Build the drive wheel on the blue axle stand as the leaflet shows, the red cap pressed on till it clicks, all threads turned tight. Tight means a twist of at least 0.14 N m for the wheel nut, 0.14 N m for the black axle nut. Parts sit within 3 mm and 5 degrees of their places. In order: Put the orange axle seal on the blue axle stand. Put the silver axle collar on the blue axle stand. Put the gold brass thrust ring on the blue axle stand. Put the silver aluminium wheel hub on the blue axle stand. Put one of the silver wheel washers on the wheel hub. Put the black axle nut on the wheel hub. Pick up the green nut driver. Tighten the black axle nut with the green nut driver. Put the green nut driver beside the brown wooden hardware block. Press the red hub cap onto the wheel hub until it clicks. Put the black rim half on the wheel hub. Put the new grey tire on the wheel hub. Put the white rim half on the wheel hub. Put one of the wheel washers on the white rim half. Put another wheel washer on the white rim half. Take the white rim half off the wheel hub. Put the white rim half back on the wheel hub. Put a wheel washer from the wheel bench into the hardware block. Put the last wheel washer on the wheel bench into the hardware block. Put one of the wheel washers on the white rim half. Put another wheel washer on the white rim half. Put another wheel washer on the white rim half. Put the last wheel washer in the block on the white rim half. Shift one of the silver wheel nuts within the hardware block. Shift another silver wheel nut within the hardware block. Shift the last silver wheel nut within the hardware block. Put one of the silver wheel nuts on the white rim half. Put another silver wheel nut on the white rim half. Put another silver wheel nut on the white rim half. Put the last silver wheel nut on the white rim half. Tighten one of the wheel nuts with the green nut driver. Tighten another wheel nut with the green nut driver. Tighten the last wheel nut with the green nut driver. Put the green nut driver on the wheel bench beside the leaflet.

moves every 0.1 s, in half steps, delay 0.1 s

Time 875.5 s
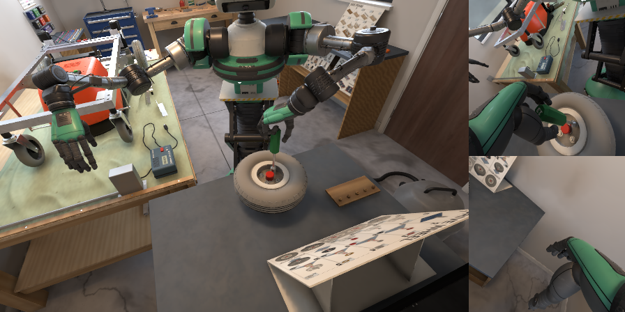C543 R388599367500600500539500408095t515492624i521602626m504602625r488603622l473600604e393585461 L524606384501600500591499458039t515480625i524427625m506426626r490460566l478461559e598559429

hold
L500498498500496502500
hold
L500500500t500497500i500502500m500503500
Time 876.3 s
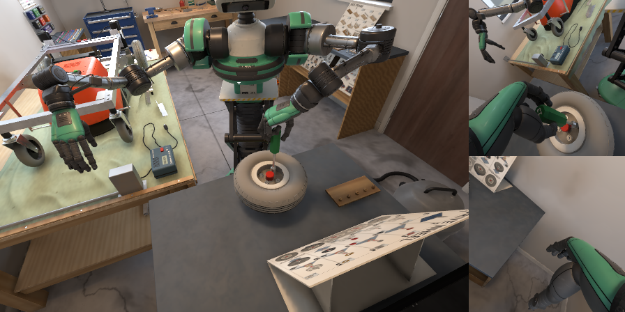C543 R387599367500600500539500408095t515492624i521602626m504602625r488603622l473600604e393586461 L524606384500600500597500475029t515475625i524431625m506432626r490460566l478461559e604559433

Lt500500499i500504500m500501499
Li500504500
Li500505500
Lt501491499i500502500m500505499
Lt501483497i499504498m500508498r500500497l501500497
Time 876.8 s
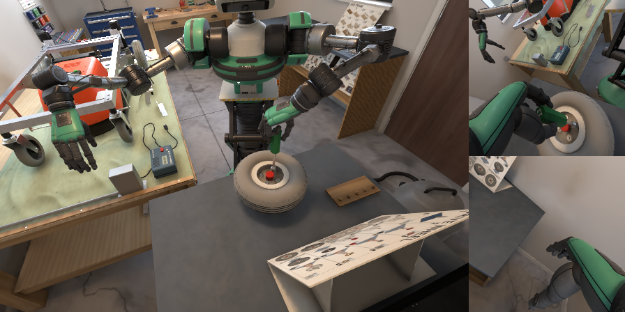C543 R387599367500600500539500408095t515492624i521602626m504602625r488603622l473600604e392586461 L524606384500600500597500475027t515476624i524435626m506433625r490460566l478461559e604559433

Lt501485497
L500498500500506500500t501485496i499506498m500508497r500500497
L500498500500518500500m500509497r500500497l501499498
L500500500500550498500l501499498e462500472
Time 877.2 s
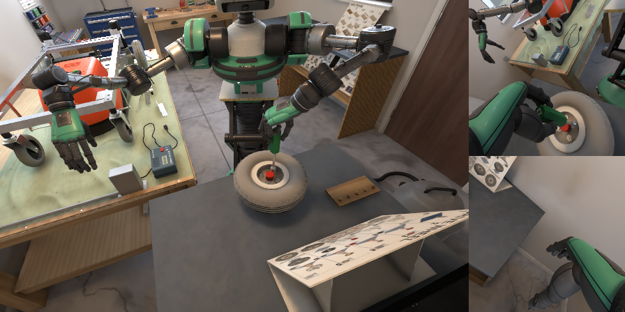C543 R387599367500600500539500408095t515492624i521602626m504602625r488603622l473600604e392586461 L524606384500600500597500474024t515473624i524435625m506434625r490460563l479461556e604559433

L500500502500584498500t500485496r500500497l500500498
L498500500500602500500t499484496i499507498m500509497r500500497l500500498e413500449
L498502500500606500500t496483495i499508498m500509497l500500498
L498502502498606498500t495481494i499509497m500510496r499499498l500499498
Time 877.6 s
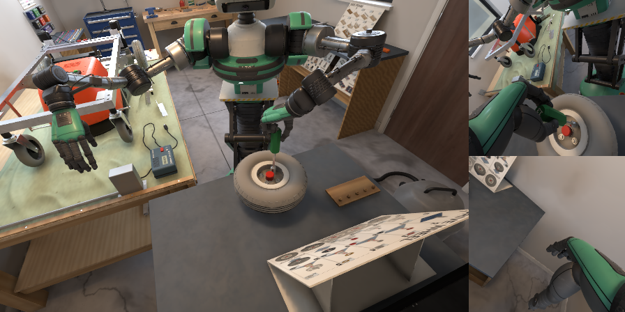C543 R387599367500600500539500408095t515492624i521602626m504602625r488603622l473600604e392586461 L524606384500600500572500430022t520472624i524435625m506435625r491460559l479460554e592560426

L500502504500600498500t493481494
L500502502500566498500t491481494r500499498l500499499e444498483
Lt489481494r500499499l500499499
Lt487481494
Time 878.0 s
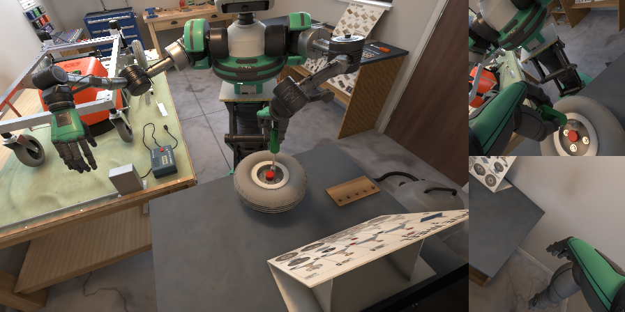C543 R387599367500600500539500408095t515492624i521602626m504602625r488603622l473600604e392586461 L524606384500600500516500401020t524471624i524435625m505437625r490459557l479459552e577560421

hold
Lt495487496i499507498m501506497r500499499
Lt496495499i500502499m500502499r500499500
Lt500501500i500499500m500499500r500501500
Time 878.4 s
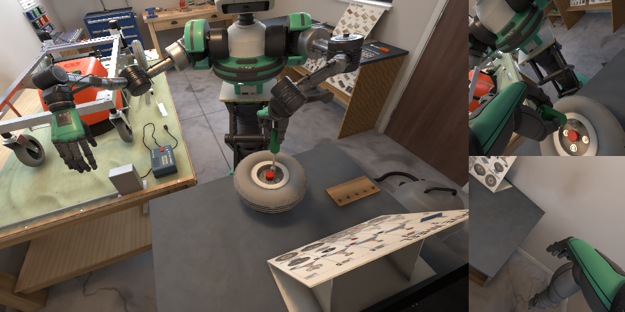C543 R387599367500600500539500408095t515492624i521602626m504602625r488603622l473600604e392586461 L524606384500600500515500401021t524472624i523435625m505437625r490458557l478459551e576560421

Lt499501500i500499500m500498500r500501500
Lt499502500i500498500m500498500
Lt499502500i500498500m500498500
Lt497506500i500494500m500493500r500500502l500501501
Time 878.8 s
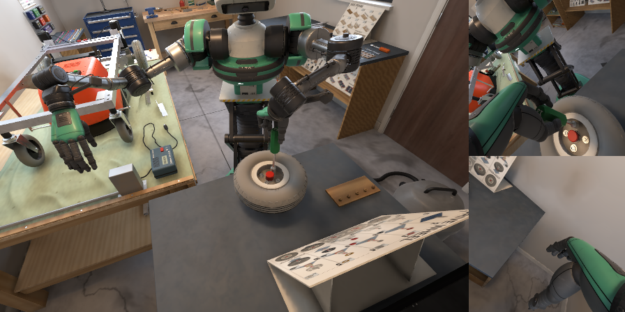C543 R387599367500600500539500408095t515492624i521602626m504602625r488603622l473600604e392586461 L524606384500600500514500401025t525474624i524433625m505435625r490459556l478459551e576560421

Lt494507500m501491500r500500504
Lt493505500m501494500r500501503l500502505
Lt494502500r500501506
Li500499501m500500501
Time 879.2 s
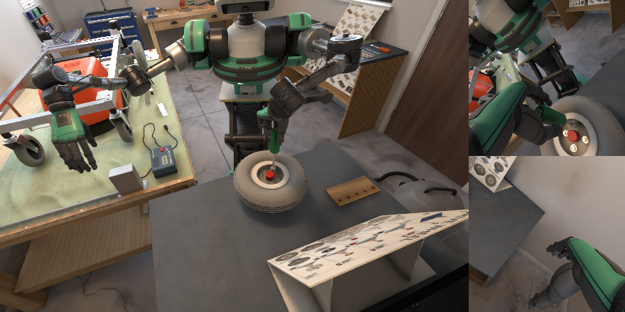C543 R387599367500600500539500408095t515492624i521602626m504602625r488603622l473600604e392586461 L524606384500600500514500401038t519480624i524428625m506426625r490459560l478460553e576560421

Lr500500504l501500502
Lt499500500l501500502
Lr500500502
Ll500500502
L500498502500494500500
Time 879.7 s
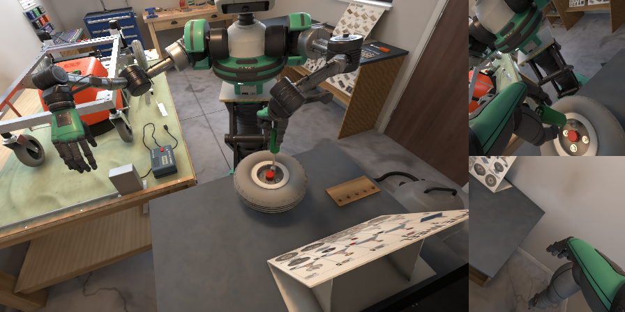C543 R387599367500600500539500408095t515492624i521602626m504602625r488603622l473600604e392586461 L524606384500600500514500401039t515481624i524426626m506426626r490460566l479461558e576560421

L500498500500464500500
L500498500500432500500e554500517
L502498500502414502500
L504498500500414502500e576498531
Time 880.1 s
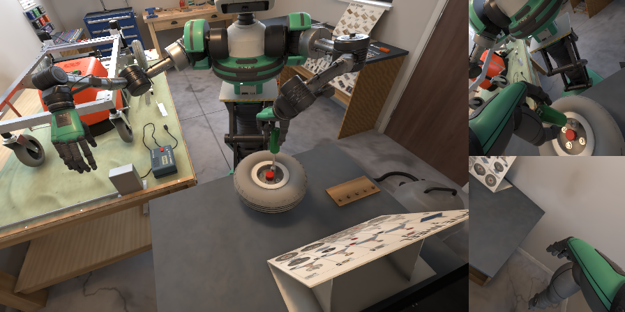C543 R387599366501600500539500408095t515492624i521602626m504602625r488603622l473600604e392586461 L524606384501600500544499410039t515481624i524426626m506426626r490460566l479461559e581560422

L502500500500444502500
L500498500500478502500
hold
hold
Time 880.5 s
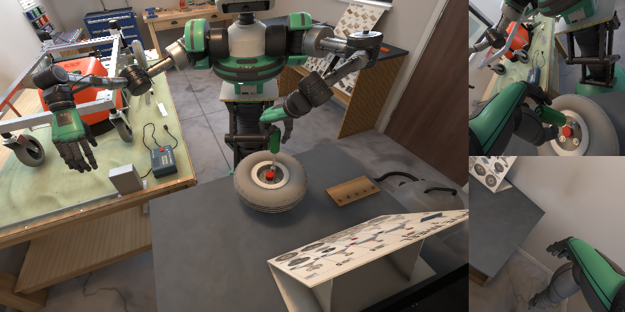C543 R388599367500600500539500408095t515492624i521602626m504602625r488603622l473600604e392586461 L524606384500600500571500429039t515481624i524426626m506426626r490460566l479461559e592560426

Lt500498501i500504500m500503500
Lt500495501i500506500m500506500
Lt500495500i500506500
Lt500494500i500506500m500506500
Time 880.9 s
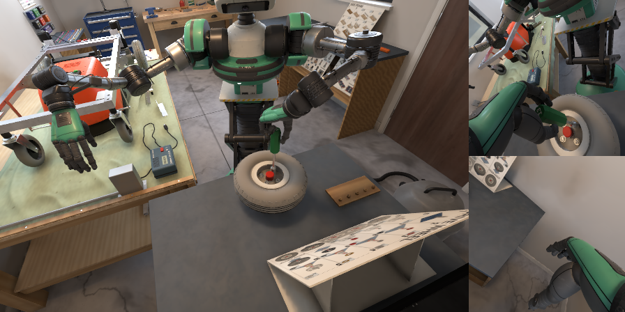C543 R387599367500600500539500408095t515492624i521602626m504602625r488603622l473600604e392586461 L524606384500600500571500429032t515478625i524431626m506430626r490460566l479461559e592560426

Lt500494500i500506500m500506500
Lt499500500i500507500m500506500
Lt500494499i500503499m500502499
Lt501485496i499505498m500505497r500500498l500500498
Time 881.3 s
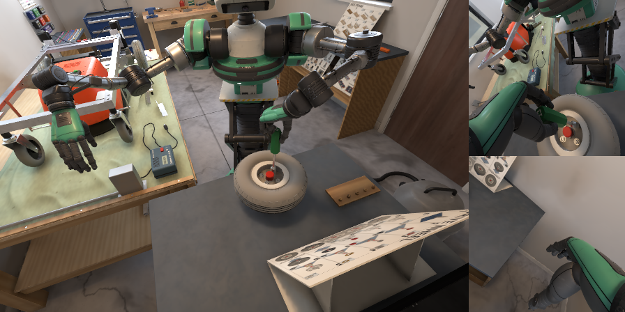C543 R387599367500600500539500408095t515492624i521602626m504602625r488603622l473600604e392586461 L524606384500600500571500429026t515477625i524437626m506435626r490460566l479461559e592560426

Lt502476493i498507497m500507496r500500497l501500497
Lt502477493i498510497m500510496
Lt502477493i498512497m500512496r500500497l501499497
L500498502500506500500i499512496r500500497
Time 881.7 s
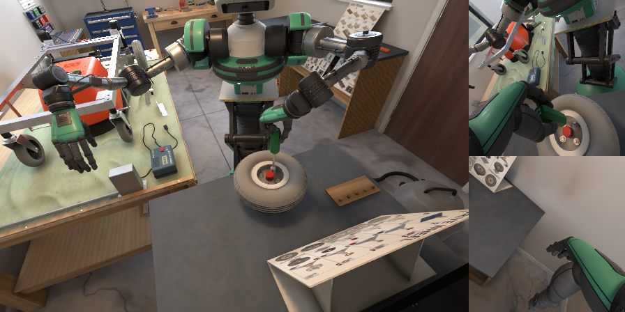C543 R387599367500600500539500408095t515492624i521602626m504602625r488603622l473600604e392586461 L524606384500600500571500429023t516473624i524436626m506434625r490460563l479461556e592560426

L500498502500516500500t501478493r500500497l500500498
L500500500500540500500r500500497l500500498
L500500500500564500500e444494479
L498500502500576498500r500499497l500499498
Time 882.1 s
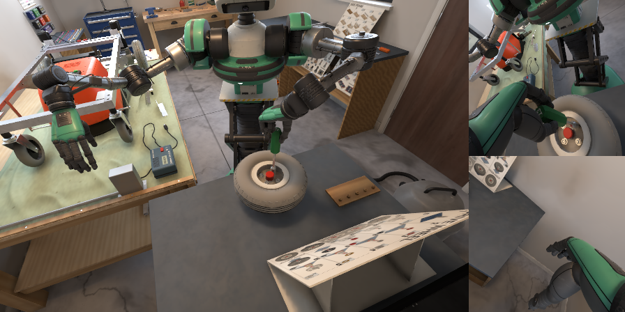C543 R387599367500600500539500408095t515492624i521602626m504602625r488603622l473600604e392586461 L524606384500600500555500417022t518473625i525437625m506436625r491460560l479460553e588561424

L498500502498580498500
L498500502500580498500t494478493m500508496e436492485
L500500502500576498500t490478493m500507497r499499499l500499499e444466493
L502500500500550498500t486479493
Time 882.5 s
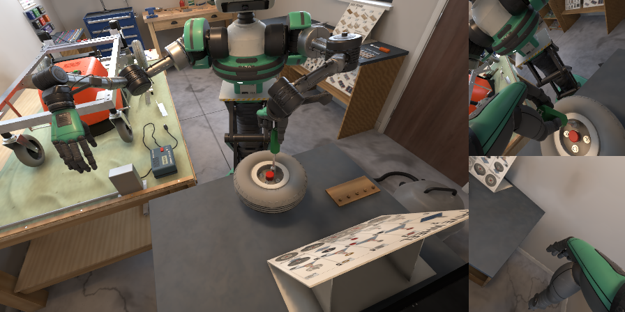C543 R387599367500600500539500408095t515492624i521602626m504602625r488603622l473600604e392586461 L524606384500600500503500400020t526472624i524437625m506438625r491459557l479459552e575559421

L502500500500520500500e486482500
Lt484479493r500499499
Lt483479493
Lt492484496i499509498m501505498
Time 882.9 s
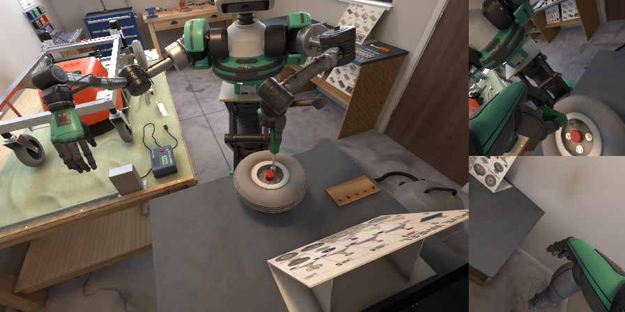C543 R387599366500600500539500408095t515492624i521602626m504602625r488603622l473600604e392586461 L524606384500600500489500401019t526472624i524436625m505438625r490458556l478458551e571554421

Lt495495499i500503499m500502499
Lt500501500i500499500m500499500r500501501
Lt499501500i500499500m500498500
Lt499502500i500498500m500498500
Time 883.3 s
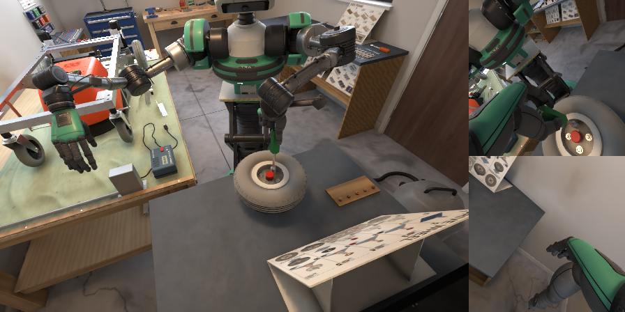C543 R387599367500600500539500408095t515492624i521602626m504602625r488603622l473600604e392586461 L524606384500600500489500401022t527473624i524435626m505437625r490459557l478458551e570555421

Lt499502500i500498500m500498500
Lt497506500i500494500m500493500r500500501l500501501
Lt492509500i499492500m501489500r500500504l501503503
Lt491505500m501492500r500501503l500502505
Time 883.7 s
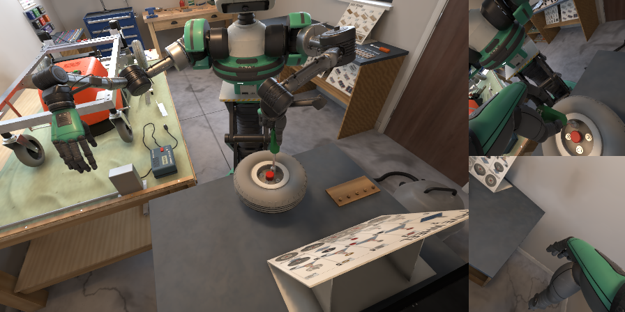C543 R387599367500600500539500408095t515492624i521602626m504602625r488603622l473600604e392586461 L524606384500600500488500401031t525477624i524431626m505432625r490459558l478459552e570555421

Lt493501500r500501506
Lt496499500l500500502
Lr500499503l501500502
Lt498500500r500500502
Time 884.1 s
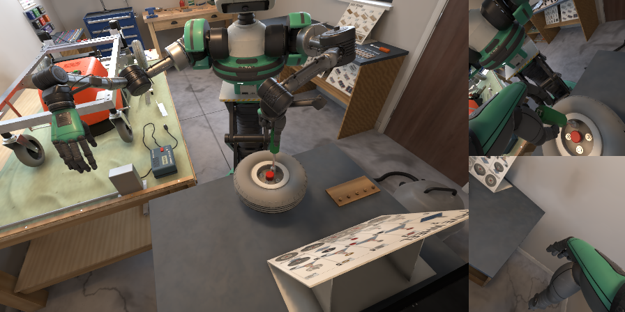C543 R387599367500600500539500408095t515492624i521602626m504602625r488603622l473600604e392586461 L524606384500600500488500401040t517481624i523426626m506426625r490460564l478461556e570555421

Lr500500502l500500502
Ll500500502
L500498500500494500500
L500498500500458500500
L502500500500416500500e558502511
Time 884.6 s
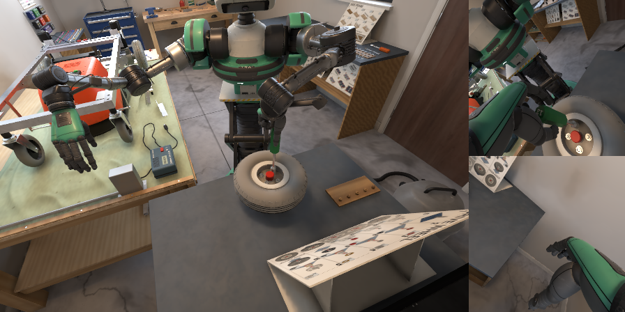C543 R387599367500600500539500408095t515492624i521602626m504602625r488603622l473600604e392586461 L524606384500600500492500400040t515481624i523426626m506426625r490460566l479461559e570555421

L502500500500394500500
Re500500500 L502496500500390502500e590492533
L502498500500390502500
L502496500500390502500e595486551
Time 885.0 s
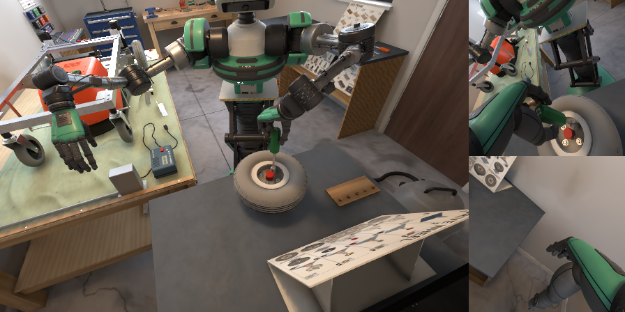C543 R388599367500600500539500408095t515492624i521602626m504602625r488603622l473600604e393586461 L524606384501600500561499421040t515481624i523426626m506426625r490460566l479461559e585555424

L500496500500390502500
L500496502500390502500
L500498502500392502500e567472563
L500498500498392504500
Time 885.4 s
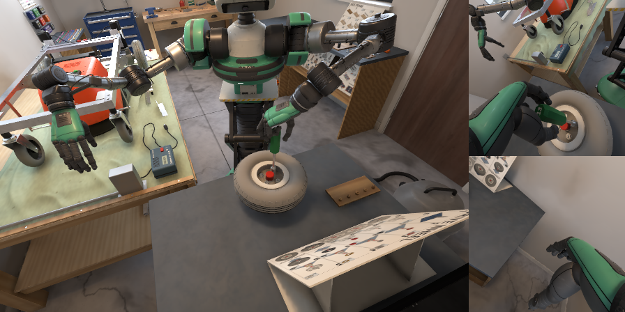C543 R387599367501600500539500408095t515492624i521602626m504602625r488603622l473600604e392586461 L524606384502600501599498487040t515481624i523426626m506426625r490460566l479461559e603552434

L500496500498400504500e529448552
L498496502498408502500
L498498502500414500500
L498500502500420502500
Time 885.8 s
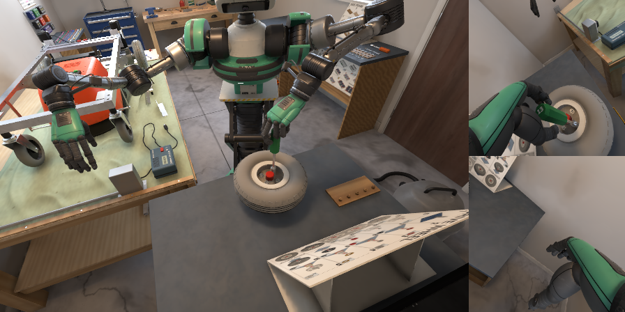C543 R387599367500600500539500408095t515492624i521602626m504602625r488603622l473600604e392586461 L524606384500600500584499554040t515481624i523426626m506426625r490460566l479461559e610541444

L500500502500422502500e476454510
L500500502500418500500e480486490
L500500500500410500500e480512470
L498498498500402500500
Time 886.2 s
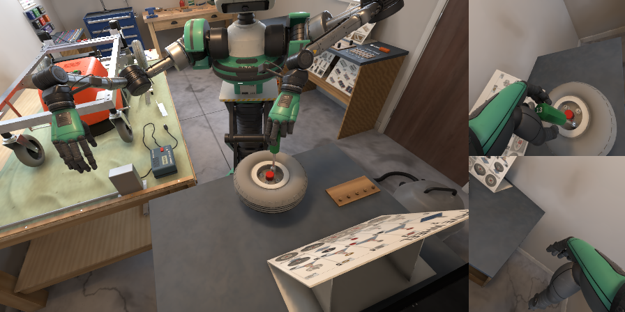C543 R387599367500600500539500408095t515492624i521602626m504602625r488603622l473600604e392586461 L524606384500600500541500591040t515481624i523426626m506426625r490460566l479461559e606532447

L498500498500396502500
L496498500500392500500
L496500502502390500500
L498500502502410500500e416486465
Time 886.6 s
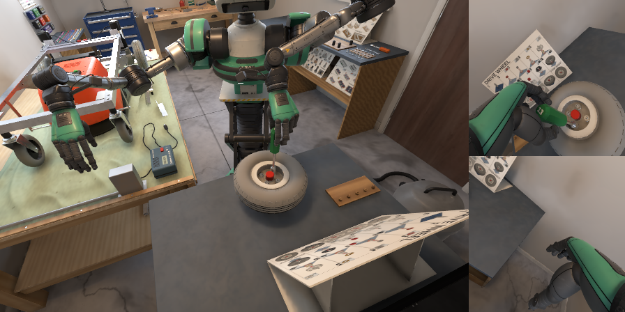C543 R387599367500600500539500408095t515492624i521602626m504602625r488603622l473600604e392586461 L524606384499600500469500595040t515481624i523426626m506426625r490460566l479461559e594530439

L500502502502450500500
hold
L502500502
hold
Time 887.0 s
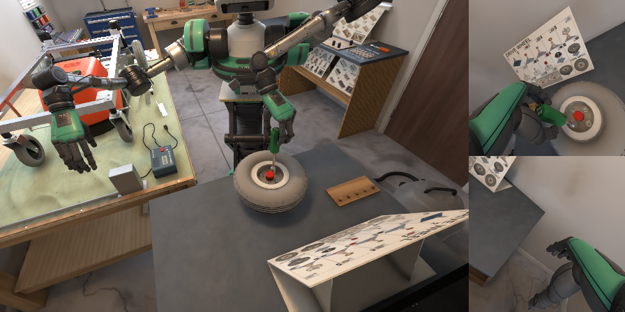C543 R387599366500600500539500408095t515492624i521602626m504602625r488603622l473600604e392586461 L524606384499600500441500581040t515481624i523426626m506426625r490460566l479461559e583528435

Lt500495500i500506500m500504501
hold
Li500506500m500505500
Lt500496500i500506500m500506500
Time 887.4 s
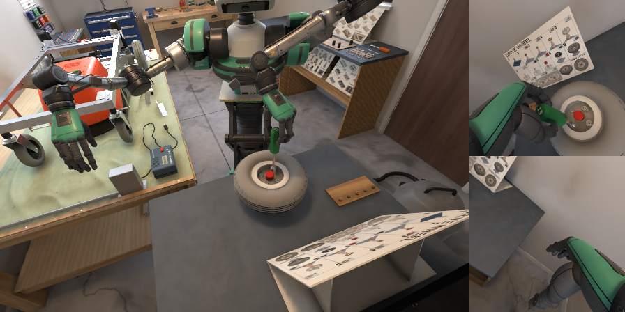C543 R387599367500600500539500408095t515492624i521602626m504602625r488603622l473600604e392586461 L524606384499600500441499581031t515476624i523431626m506429626r490460566l479461559e583528435

Lt500496500i500506500m500506500
Lt500501500i500501500m500505500
Lt500499499i500503499m500501499
Lt500492498i500505498m500503498r500500499
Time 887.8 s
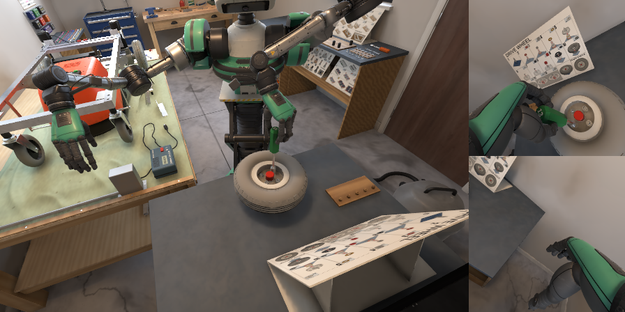C543 R387599367500600500539500408095t515492624i521602626m504602625r488603622l473600604e392586461 L524606384499600500441499581027t515477625i524434626m506435626r490460566l479461559e583528435

Lt501484497i499507498m500505498r500500497l500500498
Lt501483496i499508498m500506498l501500497
L500496500r500500497
L500494500i499509497m500507497r500500497l501499497
L500490500r500500497
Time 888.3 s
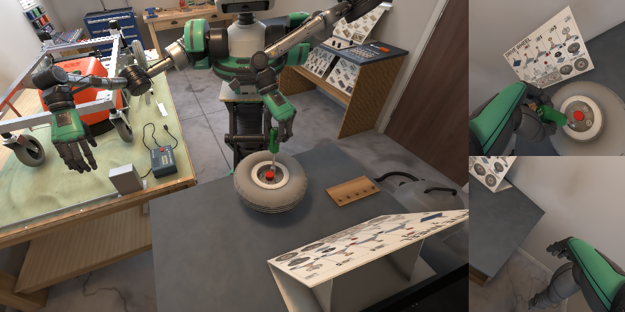C543 R387599367500600500539500408095t515492624i521602626m504602625r488603622l473600604e392586461 L524606384499600500441499581024t515474624i524435626m506435625r490460563l479461557e583528435

L500484500t502484496i498510497m500508497r500500497l500500498
L500478502t502483496r500500497l500500498
L500474502l500500498
L500474500r499499498l500499498
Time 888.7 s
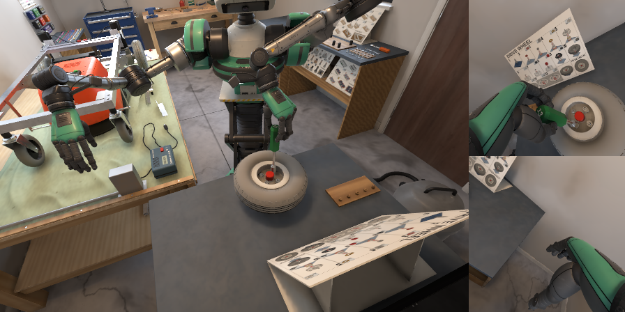C543 R387599366500600500539500408095t515492624i521602626m504602625r488603622l473600604e392586461 L524603384499600500441499581024t515474624i524436625m506435625r491460559l479460554e584527436

L500474500
L500480500
L500488500t502483495r500499499l500499499
hold
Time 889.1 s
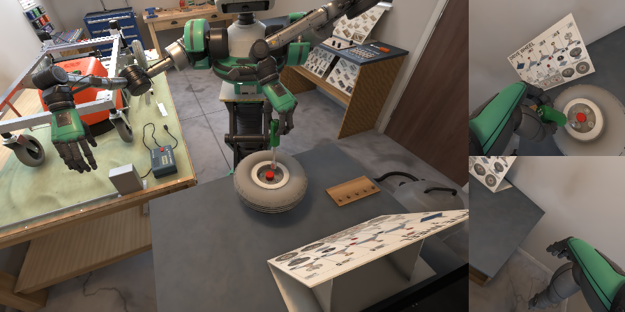C543 R387599367500600500539500408095t515492624i521602626m504602625r488603622l473600604e392586461 L524598384499600500441499581024t515474624i524435625m507435625r490459557l479459552e584526437

hold
L500500502r500498499
L500500498500504498500
L498498486500512498500
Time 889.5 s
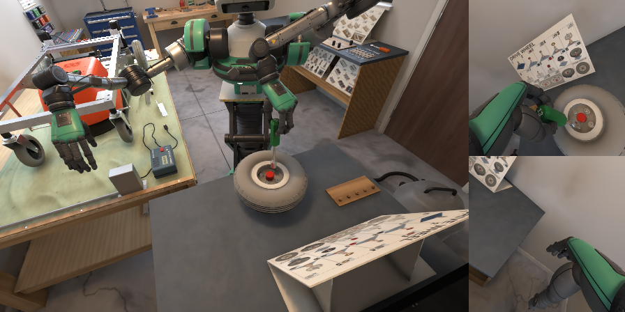C543 R387599367500600500539500408095t515492624i521602626m504602625r488603622l473600604e392586461 L524598384499600500441499581024t515474624i524435625m507435625r490458556l478458551e584526437

L496498476500522500500
L494498468498530500500e510506500
L494498464498532500500e510506500
L494496462498532500500
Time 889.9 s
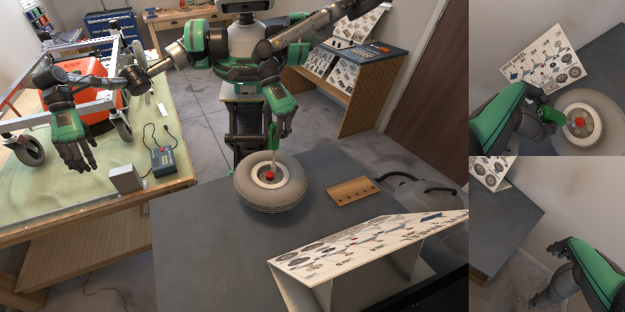C543 R387599366500600500539500408095t515492624i521602626m504602625r488603622l473600604e392586461 L523598378500600500456500590024t515474624i524435625m507435625r490457556l478458551e586527437

L492498464500532500500
L492498464500534500500
L492500466500532500500
L496498472498526502500
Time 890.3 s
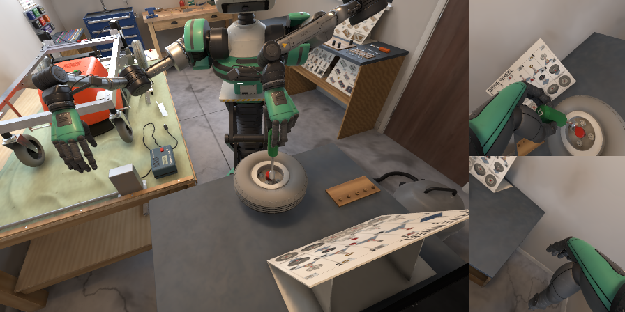C543 R387599367500600500539500408095t515492624i521602626m504602625r488603622l473600604e392586461 L521598371501600500478500598024t515474624i524435625m507435625r490457556l478458551e588530436

L498498482498516502500
L498498492498508500500
hold
hold
